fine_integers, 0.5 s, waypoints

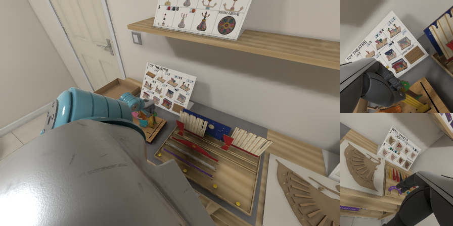R 395 -340 1074, 0 0 -100, 100 0 0, 96, tips 15 -12 123, 21 106 124, 4 106 125. L 254 605 920, 8 7 -99, -79 -60 -11, 0, tips 15 -40 124, 22 -53 126, 5 -55 125. Base. Head 60 45. Camera 74 70 1487, 35 61 -71, 87 -50 0
39485,-33956,107401,22208,22217,-1,9600,1504,-1200,12308,2120,10562,12426,405,10631,12533,25358,60469,92028,-27251,13557,-637,0,1538,-4014,12439,2183,-5288,12584,473,-5476,12476,0,0,0,10461,7924

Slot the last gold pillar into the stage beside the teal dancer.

39492,-33945,107390,22210,22220,0,9600,1500,-1198,12309,2123,10560,12426,403,10630,12534,25425,60635,89374,-27150,13956,-650,0,1836,-5916,11699,2015,-3920,12006,484,-4814,12130,1,5,0,10459,7925
